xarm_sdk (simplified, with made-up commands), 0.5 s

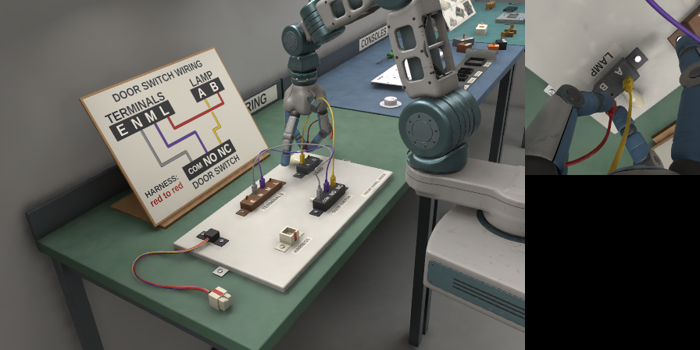R 569 12 72, 0 0 -100, 99 16 0, 2, tips 0 -11 155, 99 0 155, 0 10 155, -102 0 154. Base. Camera -187 862 601, 65 -60 -47, -70 -71 -8
arm.set_servo_cartesian([569.1, 11.8, 71.6, -179.8, 0.0, 99.5])
arm.set_gripper_position(11)
arm.move_thumb(0.0, -10.9, 155.4)
arm.move_index(99.0, 0.0, 154.8)
arm.move_middle(0.0, 10.1, 155.2)
arm.move_ring(-101.8, 0.0, 153.7)
base.move(0.0, 0.0, 0.0)

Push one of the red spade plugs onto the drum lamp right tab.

arm.set_servo_cartesian([566.9, 13.3, 56.6, -178.7, -0.9, 99.5])
arm.set_gripper_position(0)
arm.move_thumb(0.0, 2.6, 147.4)
arm.move_index(97.8, 0.0, 155.8)
arm.move_middle(0.0, -11.5, 140.8)
arm.move_ring(-97.0, 0.0, 155.6)
base.move(-0.1, 0.0, 0.0)
